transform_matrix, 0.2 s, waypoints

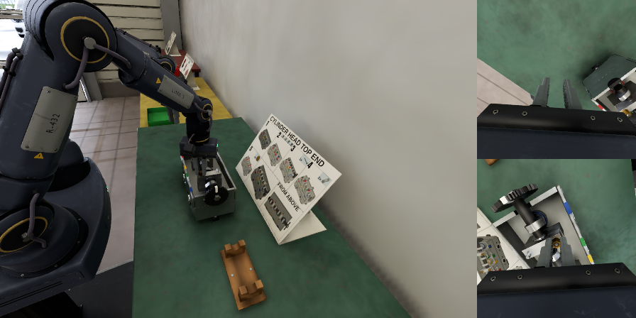R 472 -57 168, 0 0 -100, -86 50 0, 12. L 473 280 207, 0 0 -100, 49 -87 0, 23. Base. Camera 297 -611 629, 41 71 -58, 88 -46 5
right matrix: -0.502 -0.865 0.002 0.472 -0.865 0.502 0.001 -0.057 -0.002 -0.001 -1.000 0.168; gripper: 0.012
left matrix: 0.869 0.494 0.004 0.473 0.494 -0.869 -0.002 0.280 0.003 0.004 -1.000 0.207; gripper: 0.023
base: 0.000 0.000 0.000

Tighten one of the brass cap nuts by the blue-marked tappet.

right matrix: -0.830 -0.557 0.001 0.472 -0.557 0.830 -0.001 -0.057 0.000 -0.001 -1.000 0.168; gripper: 0.000
left matrix: 0.869 0.494 0.004 0.472 0.494 -0.869 -0.002 0.280 0.003 0.004 -1.000 0.207
